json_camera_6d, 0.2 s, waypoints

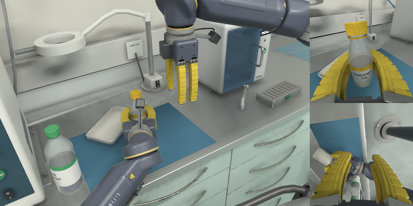R 68 -26 686, 6 85 53, 29 49 -82, 56. L -56 31 867, -10 -41 90, 99 -12 6, 34. Camera 581, -7 -84 -53
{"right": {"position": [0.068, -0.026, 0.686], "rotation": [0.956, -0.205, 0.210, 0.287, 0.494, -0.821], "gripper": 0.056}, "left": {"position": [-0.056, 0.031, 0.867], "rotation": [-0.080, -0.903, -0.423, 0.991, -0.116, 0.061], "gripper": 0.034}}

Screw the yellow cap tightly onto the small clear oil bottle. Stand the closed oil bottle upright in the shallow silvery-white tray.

{"right": {"position": [0.068, -0.026, 0.686], "rotation": [0.956, -0.206, 0.210, 0.287, 0.492, -0.822], "gripper": 0.055}, "left": {"position": [-0.105, 0.015, 0.899], "rotation": [-0.106, -0.898, -0.427, 0.942, -0.229, 0.246], "gripper": 0.024}}
